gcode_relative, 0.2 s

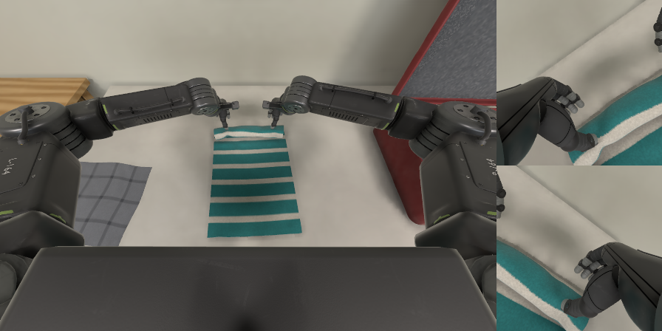R 572 -84 822, -5 17 -98, 100 3 -5, 42, tips 13 12 104, 18 67 106, 3 67 105, -11 67 102, -23 69 91. L 567 78 822, -4 -17 -98, -100 -3 5, 42, tips 13 -12 105, 18 -67 106, 3 -67 106, -10 -67 102, -23 -69 92. Base. Head 0 60. Camera 121 0 1285, 50 0 -87, 0 -100 0

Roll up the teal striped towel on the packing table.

T1 G91 G1 X3.4 Y-0.4 Z-2.1 A-0.1 B2.8 C0.0 S42.6
T2 G91 G1 X3.8 Y-0.5 Z-1.9 A-0.1 B3.1 C0.0 S42.5
